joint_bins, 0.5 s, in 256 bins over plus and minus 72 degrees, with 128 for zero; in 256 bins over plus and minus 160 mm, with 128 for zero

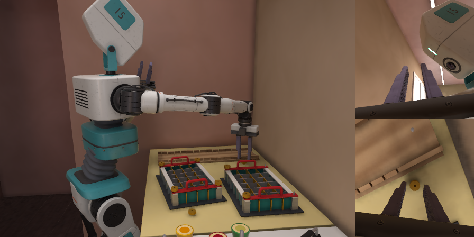R joints 83 21 -94 36 -88 80 -7, 635 -271 859, 0 0 -100, 38 -93 0, 40. L joints 14 11 -31 139 -49 32 -52, 233 -27 1330, -14 -65 74, -92 36 14, 30. Torso joints 382. Base. Camera -396 -1131 1347, 57 79 -21, 81 -59 -3

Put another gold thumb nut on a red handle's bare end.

124 126 128 123 128 125 126 80 128 128 128 128 128 128 128 60 128 128 128 128
